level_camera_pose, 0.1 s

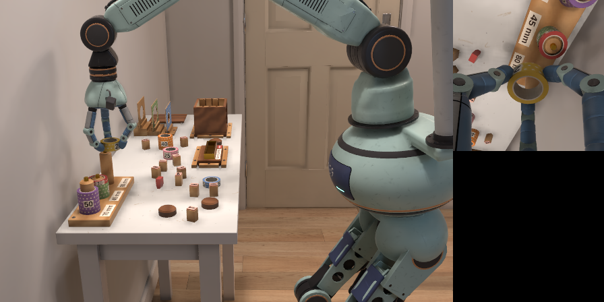R -280 364 1154, 0 100 1, -99 0 17, 37, tips 0 -28 146, 23 13 146, -23 12 146. Camera 501, -1 32 95, 100 2 0
R430591538500600501401500517037t500500500i500500500m500500500

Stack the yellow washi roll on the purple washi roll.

R427592525500600500401500510023t500518492i478487489m523486487
